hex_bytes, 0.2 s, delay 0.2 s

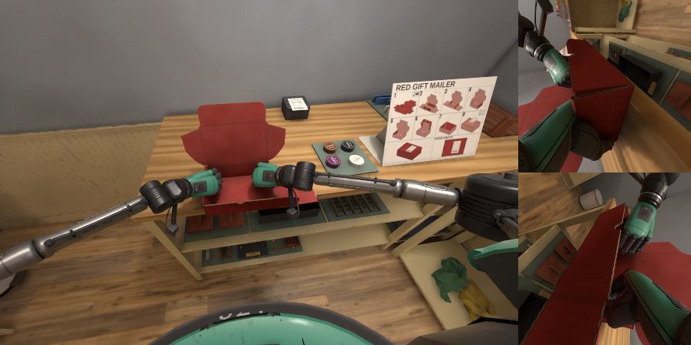R 19 528 430, 5 79 61, -100 -1 10, 0, tips 14 39 124, 21 51 124, 5 50 124, -12 49 120, -27 49 109. L -172 520 418, -15 62 77, -99 -6 -14, 15, tips 14 -31 124, 21 -64 125, 4 -57 125, -13 -58 121, -28 -60 109. Base. Head -9 47. Camera 547, 0 74 67, 100 0 0

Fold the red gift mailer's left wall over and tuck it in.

800800800800800800FFF8008008008008008008008008008008008008008008008417FA838800800800FFF800800800800800800800800800800800800800800800800800800800800
